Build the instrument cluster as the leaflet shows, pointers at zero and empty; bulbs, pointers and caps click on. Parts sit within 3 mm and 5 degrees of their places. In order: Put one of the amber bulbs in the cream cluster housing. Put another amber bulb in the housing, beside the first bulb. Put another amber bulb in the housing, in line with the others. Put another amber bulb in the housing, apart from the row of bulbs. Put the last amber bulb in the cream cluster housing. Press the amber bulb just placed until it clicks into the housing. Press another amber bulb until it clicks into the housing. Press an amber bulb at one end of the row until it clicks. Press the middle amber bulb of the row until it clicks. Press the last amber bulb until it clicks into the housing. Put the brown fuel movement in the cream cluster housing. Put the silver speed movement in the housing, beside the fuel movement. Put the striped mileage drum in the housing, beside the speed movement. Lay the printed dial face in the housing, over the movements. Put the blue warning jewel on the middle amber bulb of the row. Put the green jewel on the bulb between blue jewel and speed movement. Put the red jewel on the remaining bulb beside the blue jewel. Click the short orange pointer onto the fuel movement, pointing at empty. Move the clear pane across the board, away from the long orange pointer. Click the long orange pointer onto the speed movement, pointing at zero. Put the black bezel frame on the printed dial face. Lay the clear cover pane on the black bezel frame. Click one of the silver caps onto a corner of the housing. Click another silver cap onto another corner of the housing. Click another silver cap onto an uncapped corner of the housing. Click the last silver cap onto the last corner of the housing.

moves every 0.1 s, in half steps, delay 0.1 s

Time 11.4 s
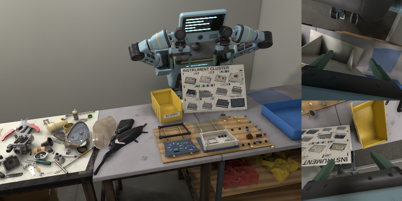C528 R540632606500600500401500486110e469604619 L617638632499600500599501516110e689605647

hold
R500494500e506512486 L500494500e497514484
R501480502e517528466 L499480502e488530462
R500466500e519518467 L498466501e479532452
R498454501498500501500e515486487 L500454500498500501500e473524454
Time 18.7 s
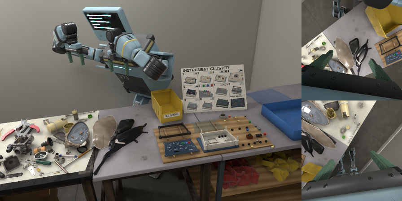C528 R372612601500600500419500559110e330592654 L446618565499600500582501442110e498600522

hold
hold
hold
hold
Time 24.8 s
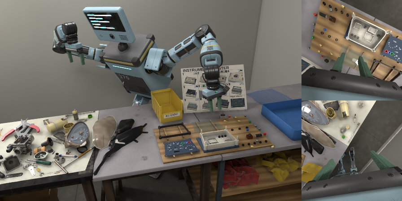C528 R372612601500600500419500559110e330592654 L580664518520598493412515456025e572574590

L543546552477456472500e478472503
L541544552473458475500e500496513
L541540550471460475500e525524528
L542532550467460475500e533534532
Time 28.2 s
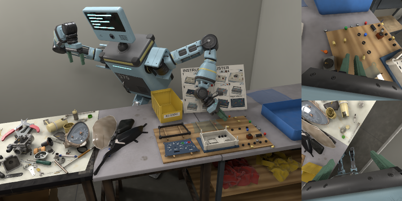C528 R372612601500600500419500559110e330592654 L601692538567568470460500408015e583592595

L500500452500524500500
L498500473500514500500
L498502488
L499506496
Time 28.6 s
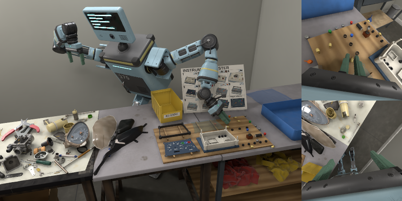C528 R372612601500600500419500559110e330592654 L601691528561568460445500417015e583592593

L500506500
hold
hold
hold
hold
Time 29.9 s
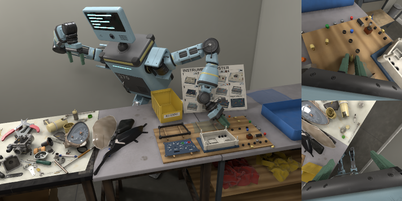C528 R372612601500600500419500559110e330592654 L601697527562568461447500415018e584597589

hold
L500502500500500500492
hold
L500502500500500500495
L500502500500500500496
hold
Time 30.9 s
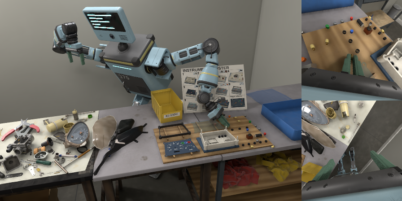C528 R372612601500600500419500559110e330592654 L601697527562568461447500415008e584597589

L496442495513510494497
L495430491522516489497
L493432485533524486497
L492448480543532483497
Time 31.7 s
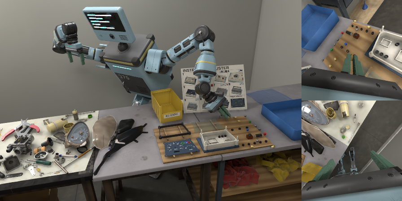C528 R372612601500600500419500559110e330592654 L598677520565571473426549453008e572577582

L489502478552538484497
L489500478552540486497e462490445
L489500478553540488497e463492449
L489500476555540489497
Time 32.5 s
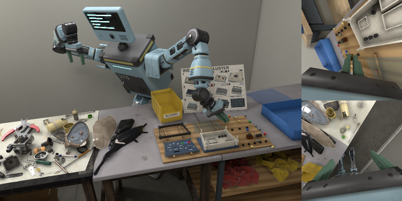C528 R372612601500600500419500559110e330592654 L593678510568573493439562549008e558575559

L489500478555540496500
L489500478556540498500
L489500478554540500500
L492506480551538501500
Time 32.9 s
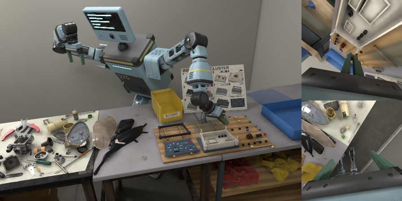C528 R372612601500600500419500559110e330592654 L590678505569572503461534586008e555578552

L492514481546534500500
L493530485536524501500
L497546490521516502500
L499550496511510501500
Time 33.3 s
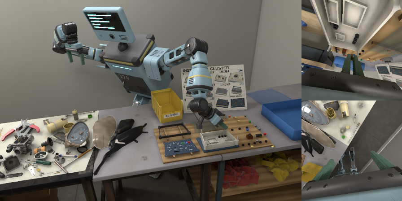C528 R372612601500600500419500559110e330592654 L588683501570571510481504598008e554585547

L499538498
L500522500500500500500
hold
hold
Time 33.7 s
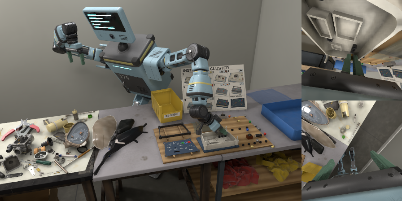C528 R372612601500600500419500559110e330592654 L588690501570570511484501599008e556592543

hold
L500500500
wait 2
L499500498
L499502496
L499504498
L500506500
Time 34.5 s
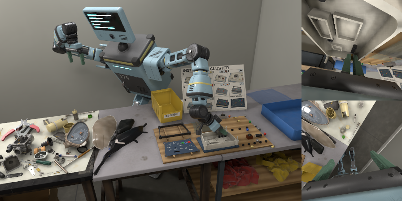C528 R372612601500600500419500559110e330592654 L588690501570570511484501599008e556592543

L500504500
L502504499
L500502500
hold
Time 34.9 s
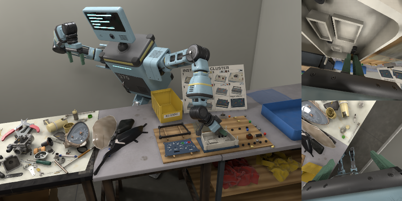C528 R372612601500600500419500559110e330592654 L588691501570570511484501599008e556593543

L500502500
L499502498
hold
L502502499
hold
L502504499
L502506499
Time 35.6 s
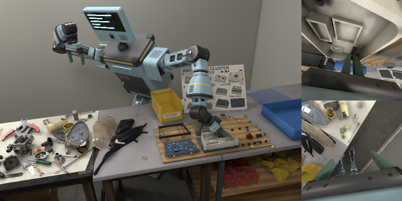C528 R372612601500600500419500559110e330592654 L588691501570570511484501599008e556593543

hold
hold
hold
L502500499500500500510
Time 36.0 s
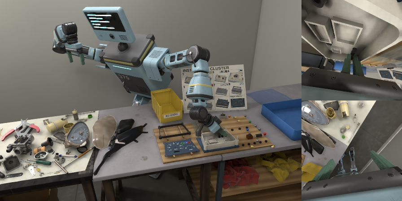C528 R372612601500600500419500559110e330592654 L588692501570571511484501599008e556594543

L502500499500500500509
hold
hold
hold
L498490501
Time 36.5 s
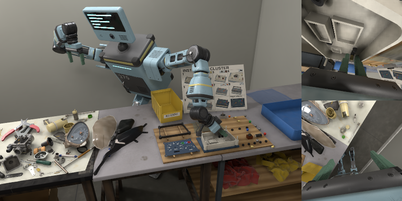C528 R372612601500600500419500559110e330592654 L588692501570571511484501599017e556594543

L500476500
L502454499
L502440499496498501500
L508446493487492506500
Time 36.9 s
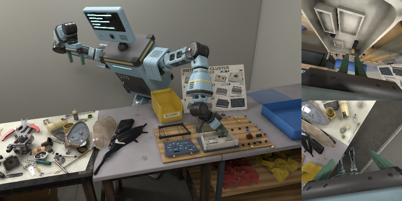C528 R372612601500600500419500559110e330592654 L589683500570571510483503599017e555586546

L519462486477484513500
L526482477467474521500
L534494473458468527500
L537500470455464531500
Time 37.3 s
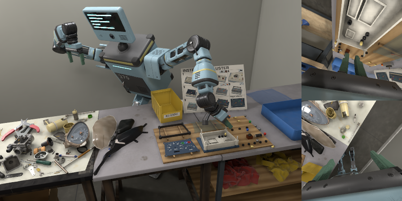C528 R372612601500600500419500559110e330592654 L594678496557582503464522591017e560583554

L537500470456460532500
L537500470459458536500
L538500467461458537500
L538500467466458538500
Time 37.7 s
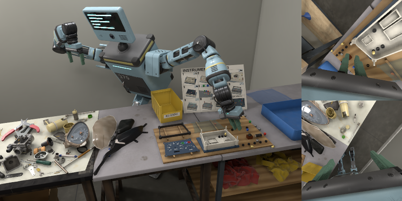C528 R372612601500600500419500559110e330592654 L602677490537592491435533569017e567586559

L539500469468456539500
L539500469471456542500
L539504469474456544500
L535518472479460540500
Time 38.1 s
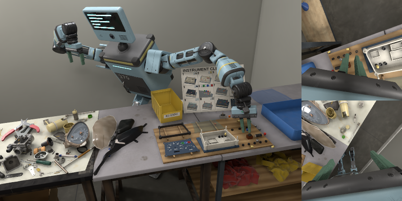C528 R372612601500600500419500559110e330592654 L612678483509596474406516530017e576601563

L528534477483466534500
L519552481489476524500
L511560488494486514500
L505550494498494507500
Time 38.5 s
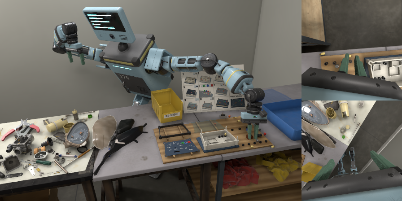C528 R372612601500600500419500559110e330592654 L616686479495594467401499512017e577612560

L504532499
L502516501
hold
hold
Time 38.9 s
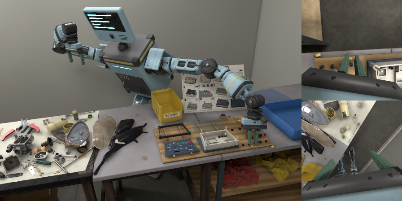C528 R372612601500600500419500559110e330592654 L617693479494594466401497510017e576618557

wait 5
L501500502
hold
L500500500
hold
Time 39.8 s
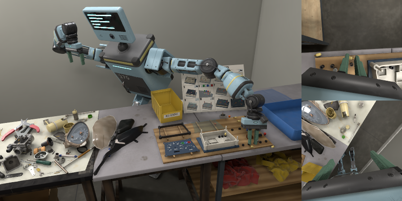C528 R372612601500600500419500559110e330592654 L617693479494594466401498510017e576618557

L500500500500498500512
L500496500499494498500
L502494499501490496500
L502496501500482494500
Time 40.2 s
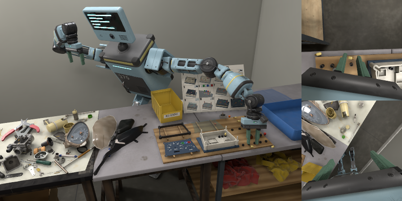C528 R372612601500600500419500559110e330592654 L617692479497594466400499506029e577616558

L502498501500476494500
L502498501500480494500
L502500499499486496500
L500504500
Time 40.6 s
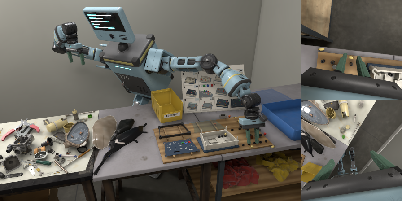C528 R372612601500600500419500559110e330592654 L617692479506594466400503491029e577612559

L500508500
hold
L500502500
hold
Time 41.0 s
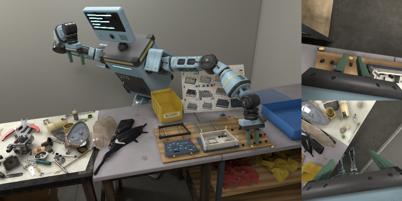C528 R372612601500600500419500559110e330592654 L617693479506594466400503491029e577612559

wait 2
L502502501500506506500
L504504501500514515500
L504506499500516519500
L504506499500516519500
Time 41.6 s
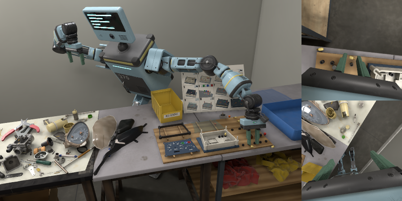C528 R372612601500600500419500559110e330592654 L618693479500594466400498496029e577616558

L501510498499510511500
L499514498
L500514500
L500512500500500500500
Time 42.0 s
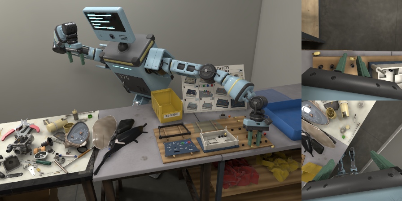C528 R372612601500600500419500559110e330592654 L618696479489593466401489503029e574625553

L500510500
L500508500
hold
hold
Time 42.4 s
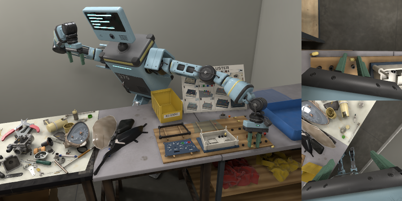C528 R372612601500600500419500559110e330592654 L618697479488593465401489503030e574627553

hold
hold
hold
L500502500500500500492
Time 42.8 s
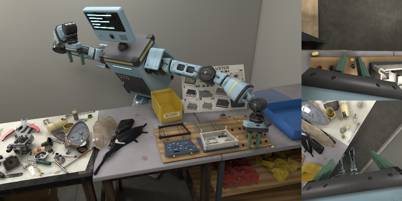C528 R372612601500600500419500559110e330592654 L618697479489593466401489503030e574627553

hold
L500502500500500500492
L502502499500500500492
hold
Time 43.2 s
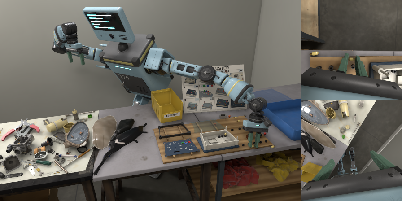C528 R372612601500600500419500559110e330592654 L618697479488593465401489503021e574627553

L499506498502500499494
hold
L499504498500500500494
L500500500
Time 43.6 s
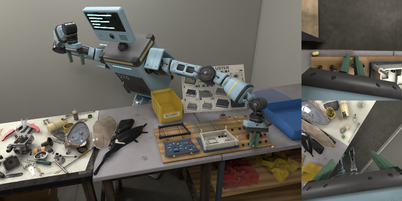C528 R372612601500600500419500559110e330592654 L618697479488593466401489503014e574627552

L499490502500502500500
L499470511499510498500
L497448524499522496500
L496446541500534494500e524440549
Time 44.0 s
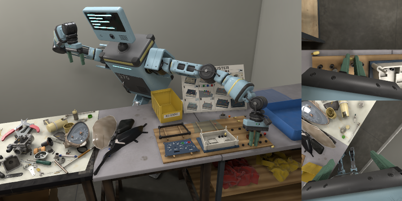C528 R372612600500600500419500559110e330592654 L618694480488593466401490507014e575623554

L495462558500546492500e526446557
L494480569497556490500
L493492573497562490500
L493502571496560493500
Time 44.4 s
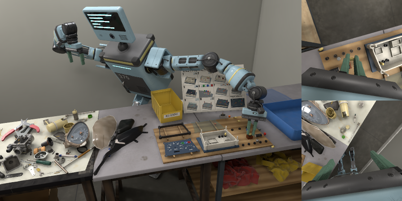C528 R372612601500600500419500559110e330592654 L617686494483594470411498545014e582609569

L492512563496554495500
L494526550496544495500
L496544535497528497500
L498550520499516498500
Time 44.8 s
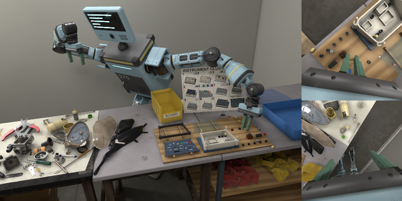C528 R372612601500600500419500559110e330592654 L616690507477594475433504574014e584609576

L500542506
L500526500
L500510500
hold
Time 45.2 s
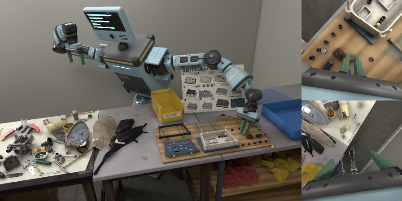C528 R372612601500600500419500559110e330592654 L615697509476594476436504577014e585612575

hold
L500506500500500500511
hold
L499502498
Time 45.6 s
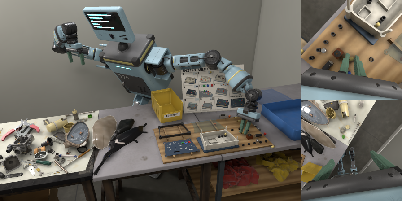C528 R372612601500600500419500559110e330592654 L615698509476594475436504577025e585612575

hold
L500498500
L500488500
L500478500500498500500
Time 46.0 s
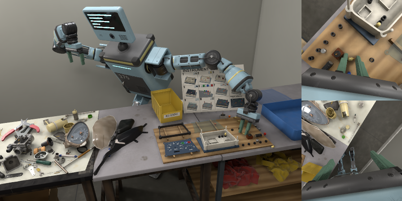C528 R372612601500600500419500559110e330592654 L615697508476594476436504577025e585611575

L501472502499490498500
L501472502499480496500
L500482500498468492500
L502494499495456491500
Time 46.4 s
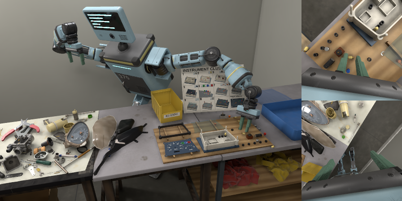C528 R372612601500600500419500559110e330592654 L615692509482594473428506569025e584604579

L502498501491448490500
L502500501487444491500
L501500502483442493500
L501500502482444495500
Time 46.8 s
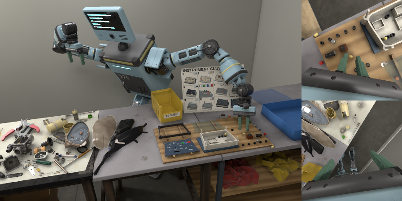C528 R372612601500600500419500559110e330592654 L616691508499593463410515540025e582596581

L502500501478444496500
L502500501476444497500
L502498501472446498500
L502500501468450499500
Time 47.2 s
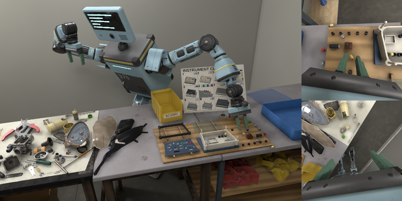C528 R372612601500600500419500559110e330592654 L616691509520586452402520496025e577587578

L502500501466452500500
L502500501465452502500
L502500501466458504500
L502500499468466504500
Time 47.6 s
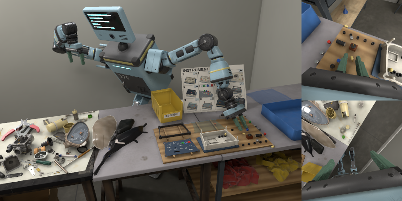C528 R372612601500600500419500559110e330592654 L616691509539573443412513455025e576586576

L502500499475476501500
L500502500484484501500
L500504500
L500506500
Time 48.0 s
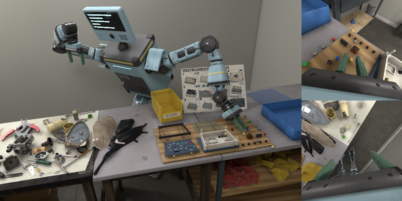C528 R372612601500600500419500559110e330592654 L617691509550562439422501437025e579590579

hold
L500502500
hold
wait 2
L500500500504498505500
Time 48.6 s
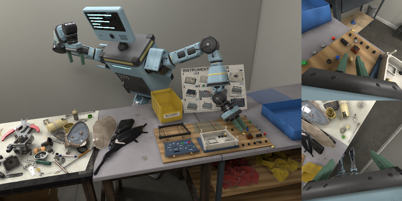C528 R372612601500600500419500559110e330592654 L617692509550562439423500437025e580591579

L500502500507498510500
L502500499517496520500
L502500499525492528500
L499498498528492531500
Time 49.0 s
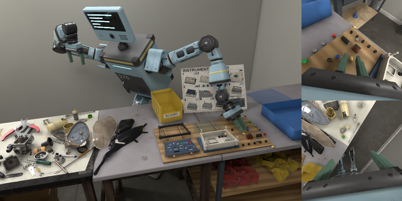C528 R372612601500600500419500559110e330592654 L617692509542575449425497434025e575586573

L499500496528492531500
L499500496528490531500
L497502497532488536500e453512422
L498502499537488539500
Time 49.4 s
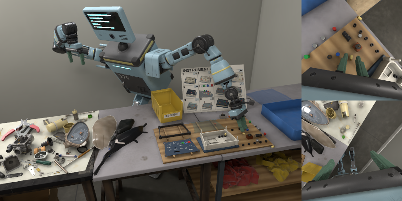C528 R372612601500600500419500559110e330592654 L616692508527591467430495429025e566583560

L501502502538488534500
L500500500532490528500
L498500501522492518500
L499502502514496510500
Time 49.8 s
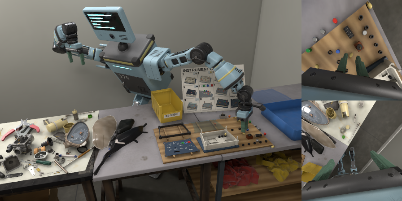C528 R372612601500600500419500559110e330592654 L616692507506600493437498422025e562593548

L499506502
L500508500502500501500
L500508500
hold
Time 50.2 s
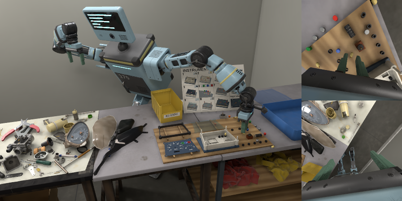C528 R372612601500600500419500559110e330592654 L616694508502600498438500421025e562597547

hold
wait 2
L500510500498498501493
L502522499
L501524502500498500500
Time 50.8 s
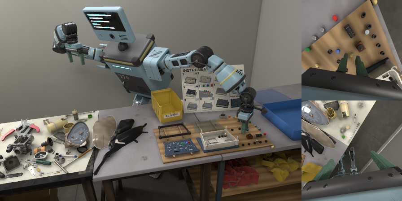C528 R372612601500600500419500559110e330592654 L616695508502600497439499421018e563598547

L501518502
L500512500
L500508500
L500504500
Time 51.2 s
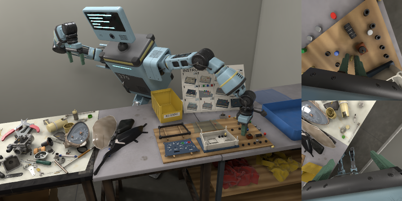C528 R372612601500600500419500559110e330592654 L616699508502600497440499420018e564600546

hold
hold
L500502500500500500492
hold
L500502500500500500495
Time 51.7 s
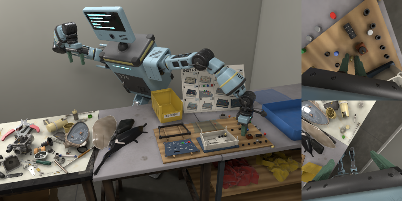C528 R372612601500600500419500559110e330592654 L616699508503600498440500420010e564601546

L499502498500500500496
hold
L500502500500500500497
L500496500500502500497
